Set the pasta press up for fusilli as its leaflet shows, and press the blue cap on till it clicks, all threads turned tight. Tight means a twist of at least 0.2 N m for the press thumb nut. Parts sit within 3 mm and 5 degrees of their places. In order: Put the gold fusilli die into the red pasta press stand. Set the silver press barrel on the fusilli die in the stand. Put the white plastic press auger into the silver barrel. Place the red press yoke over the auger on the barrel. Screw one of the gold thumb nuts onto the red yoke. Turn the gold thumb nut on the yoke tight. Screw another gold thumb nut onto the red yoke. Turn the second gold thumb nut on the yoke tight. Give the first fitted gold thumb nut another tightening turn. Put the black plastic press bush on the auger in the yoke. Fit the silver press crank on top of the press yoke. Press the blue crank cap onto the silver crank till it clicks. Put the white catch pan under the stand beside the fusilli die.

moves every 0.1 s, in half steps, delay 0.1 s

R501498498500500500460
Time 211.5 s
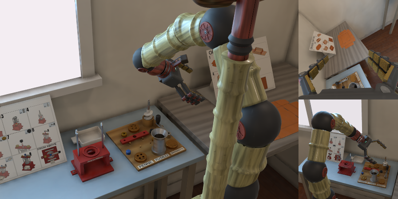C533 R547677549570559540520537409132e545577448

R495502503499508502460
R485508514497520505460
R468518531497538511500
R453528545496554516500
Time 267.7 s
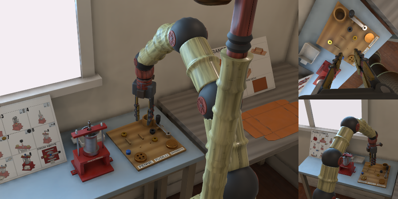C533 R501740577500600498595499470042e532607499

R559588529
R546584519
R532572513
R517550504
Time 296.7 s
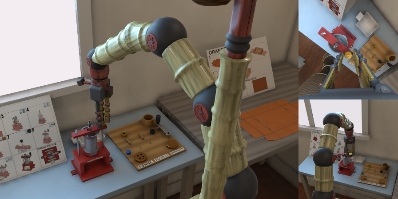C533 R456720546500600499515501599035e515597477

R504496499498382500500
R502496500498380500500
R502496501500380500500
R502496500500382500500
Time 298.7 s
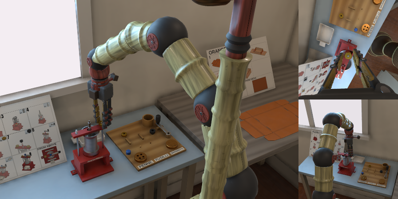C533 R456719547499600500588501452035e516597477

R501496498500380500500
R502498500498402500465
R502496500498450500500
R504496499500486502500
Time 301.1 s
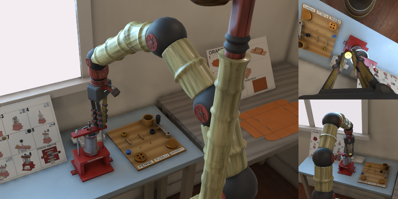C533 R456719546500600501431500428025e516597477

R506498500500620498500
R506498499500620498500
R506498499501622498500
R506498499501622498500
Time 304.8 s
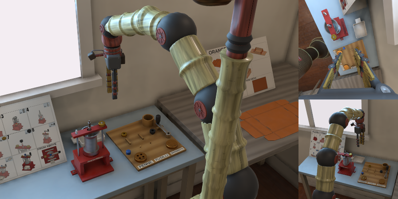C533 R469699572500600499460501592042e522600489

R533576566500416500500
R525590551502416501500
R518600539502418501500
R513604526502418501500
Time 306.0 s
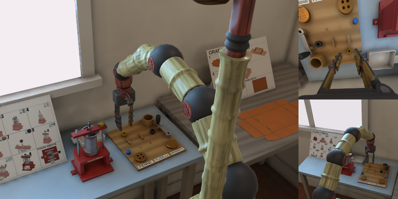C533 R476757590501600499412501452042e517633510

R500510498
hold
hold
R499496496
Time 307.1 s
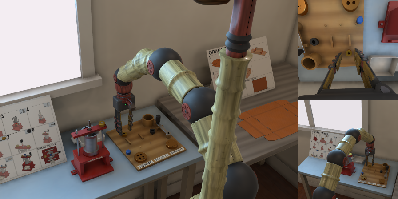C533 R476762590500600500416500446042e517635511

hold
R501496496
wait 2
R500502498
R498510499502500500500
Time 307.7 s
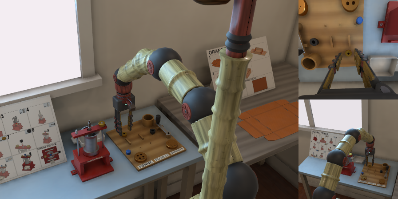C533 R476762589500600500416500446042e517635511

R498518499
R498522499
R500518498
R501510498
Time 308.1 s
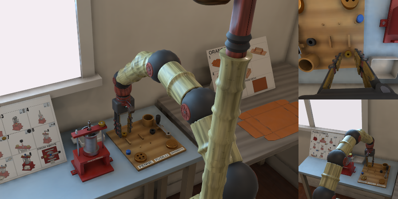C533 R475766590501600500416501446042e516638511

R501502496
hold
hold
R501496498500500500460
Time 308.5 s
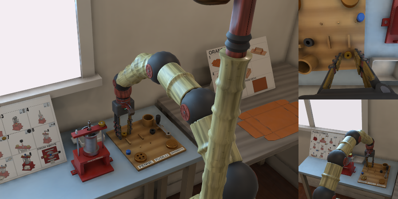C533 R475768590501600500416501446042e516639512

R501496498500500500460
R501496498500500500460
hold
R500496498500500500463
hold
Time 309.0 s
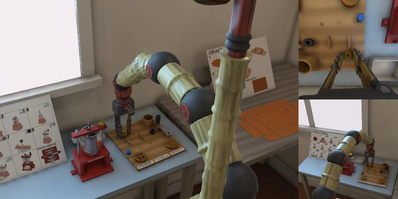C533 R475768590501600500416501446030e516639512

hold
hold
hold
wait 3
R501488496500498500500
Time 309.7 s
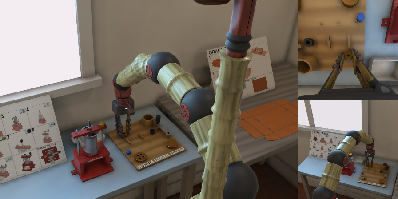C533 R475768590501600500416501446025e516639512

R501476496500494500500
R498448492500478502500
R493424487500460502500
R487398481500438500500
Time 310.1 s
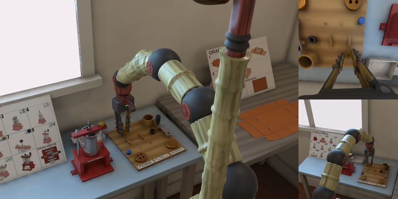C533 R474759589500600501426500433025e517632509

R483388471500422498500
R477384465500414500500
R471386458498412500500
R470388454498410499500
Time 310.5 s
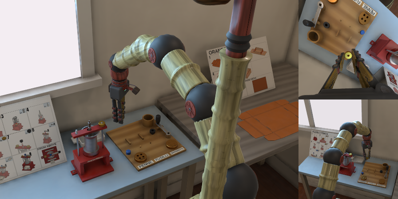C533 R471739583500600501469501405025e517620503

R467390451498410499500
R461392444498410500500
R460396438498410500500
R456404433498410500500
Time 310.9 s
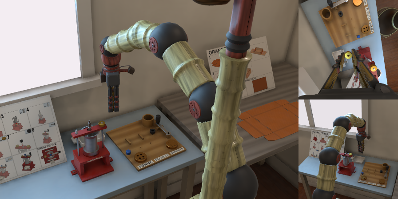C533 R462714570499600501541501409025e518604489

R453412427498410500500
R447424420498410500500
R443438413498410500500
R439460406498410500500
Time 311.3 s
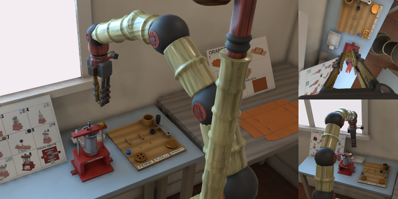C533 R451698554499600501588501453025e516595477

R439484404498412500500
R442516409498412500500
R449542418498414500500
R463560435498424500500
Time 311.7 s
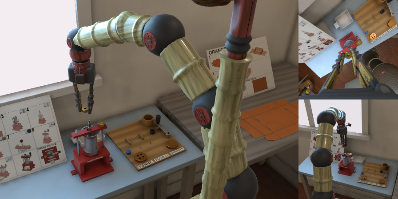C533 R439701535500600500599500516025e511593469

R476564454499436502500
R488550476499458502500
R500532490500478502500
R501512498500490502500
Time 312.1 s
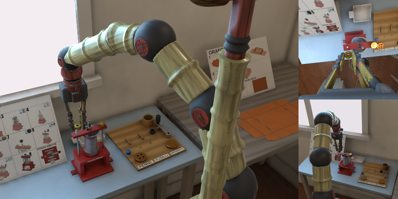C533 R435712529500600500589500546025e508596468

R504504499
hold
hold
R502496500
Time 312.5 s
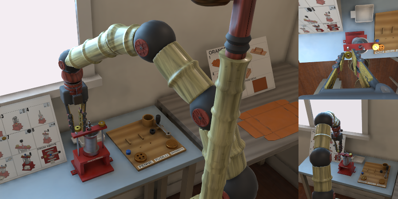C533 R435713529499600500587501549025e508596468

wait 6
R507496502
hold
hold
hold
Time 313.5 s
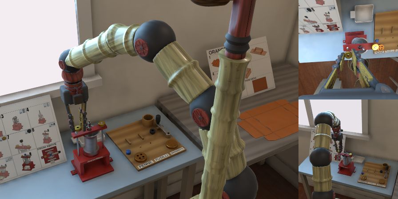C533 R435713529499600500587501549025e508596468

hold
R501496504
R498496507
R496498509500502498500
R496498509
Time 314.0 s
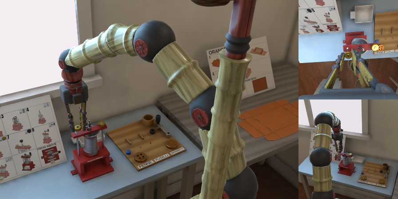C533 R435713530500600500587501549025e507597469

R496498509
R498498509
R500500506
R500502506
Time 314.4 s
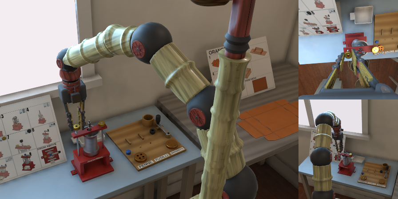C533 R433714532501600500588500548025e505599471

R501504504
R502504501
R504504499
R505506497
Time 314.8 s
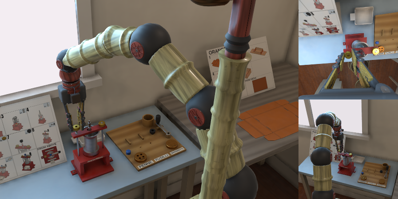C533 R433715533501600500588500548025e505599471

R504508499
R504510501
R502508501
R504506499
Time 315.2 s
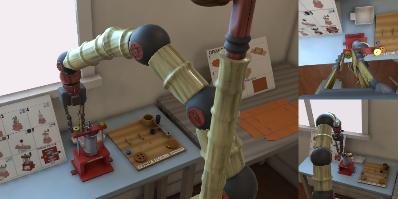C533 R433718532500600500588500548025e504601472

R504502499
R504500499
hold
hold
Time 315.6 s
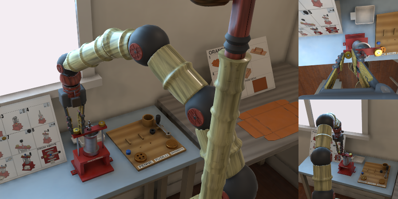C533 R433719532500600500588500548025e504601472

R504498501500548500500
R504498501502596500500
R504498501502616500500
R504498501502618500500
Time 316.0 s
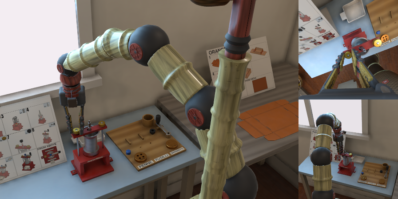C533 R432719532500600500600500506025e504601472

R504498501502618500500
R504498501502618500500
R504498501502618500500
R506498500500618500500
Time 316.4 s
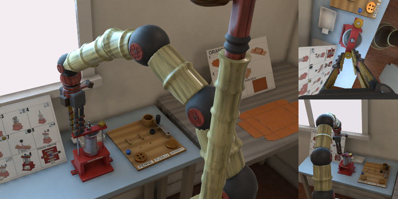C533 R432719532500600500561500421025e504601472

R506498500500618500500
R506498500502618500500
R506498499502618500500
R506498499500618500500
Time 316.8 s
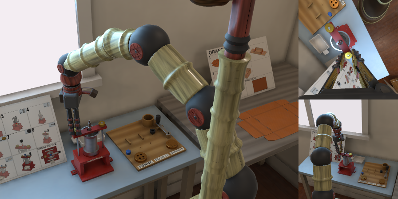C533 R433719532500600500490500401025e504601472

R504498499500618500500
R504498499500618498500
R504498499500618498500
R504498499502618500500
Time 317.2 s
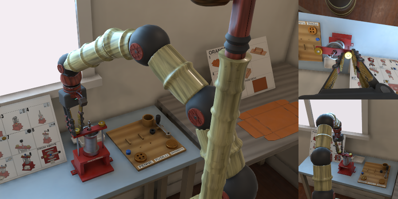C533 R433719533500600500412500452025e504601472

R504498499502618500500
R504498499502618500500
R504498499500618500500
R504498499500618500500
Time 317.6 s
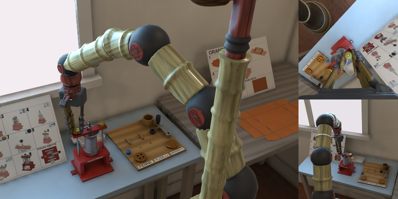C533 R433719532500600500407500536025e504601472

R504498499500618500500
R504498499500618500500
R504498499500618498500
R504498499501618498500
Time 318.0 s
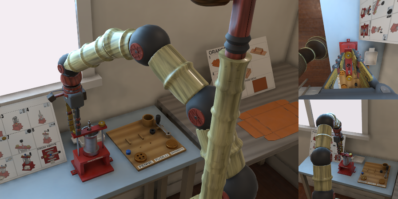C533 R433719532500600500467500594025e504601472

R504498499502618500500
R504498499500610500500
R504498501500570500500
R504498501500528500500
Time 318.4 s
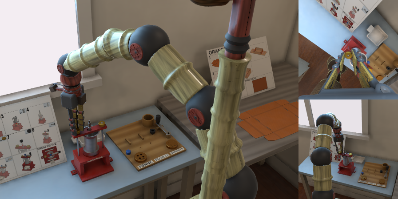C533 R433719532500600500535500593025e504601472

hold
hold
R504496499500500500500
hold
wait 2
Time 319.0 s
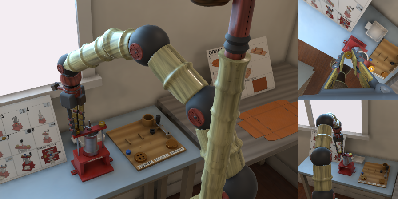C533 R433719532500600500541500591025e504601472

hold
hold
hold
hold
R504496499500500500510
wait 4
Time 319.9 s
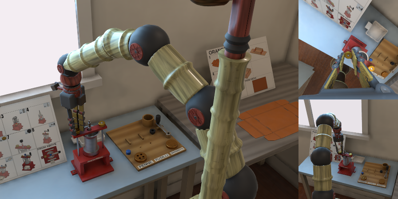C533 R433719532500600500541500591032e504601472

hold
hold
R502498501500470500500
R502498501500424500500
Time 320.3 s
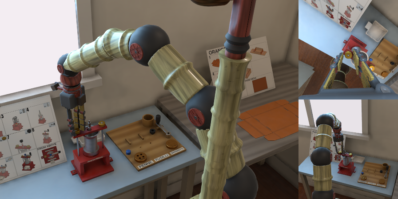C533 R433719532500600500539500592035e504601472

R504498501500394500500
R504496499498384500500
R504496499498382500500
R502496501498380500500
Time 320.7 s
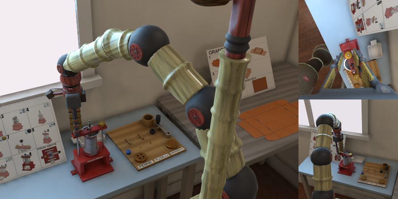C533 R433719532500600500464500593035e504601472

R502498501500380502500
R502496500500380502500
R504496499498382500500
R504496499498382500500
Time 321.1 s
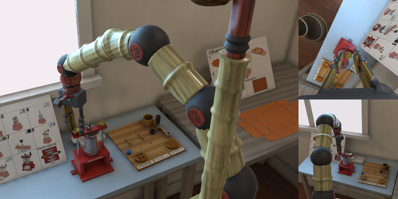C533 R433719532500600500402500522035e504601472

R504498501498380500500
R504496499500380500500
R502496500500382500500
R502496500500382500500
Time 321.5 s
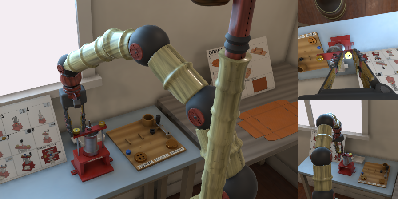C533 R433719532500600500415500448035e504601472

R504496501498380500500
R504496501498380500500
R502496500499380502500
R502496500500380502500
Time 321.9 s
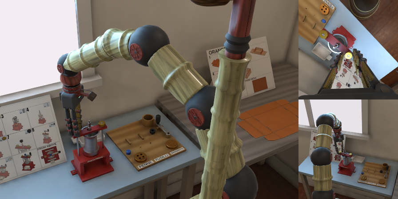C533 R433719533500600500496500400035e504601472

R504496499500382500500
R504496499500382500500
R502496500498380500500
R502496501498380500500
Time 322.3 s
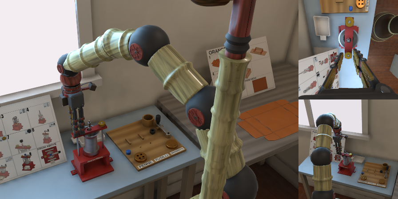C533 R433719532500600500574500433035e504601472

R502496501500382500500
R504496499500382502500
R503496497499380502500
R504496499498380500500
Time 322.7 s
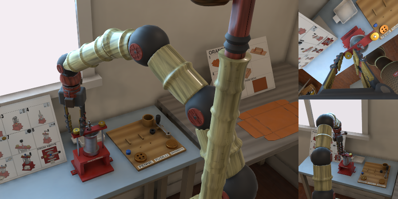C533 R433719533500600500600500503035e504601472

R502496501500408500465
R502498501500454500500
hold
R504496499
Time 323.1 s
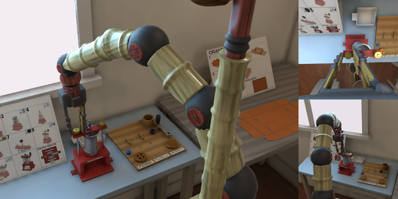C533 R432719533501600500584500554032e504601472

hold
hold
hold
hold
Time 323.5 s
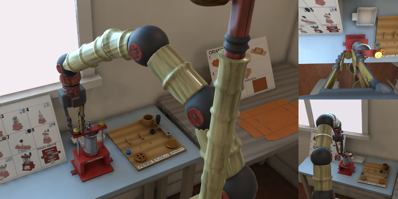C533 R432719533500600500585500553025e504601472

R504496499500526500500
R504496499500572500500
R504496499500606500500
R504496499502618500500
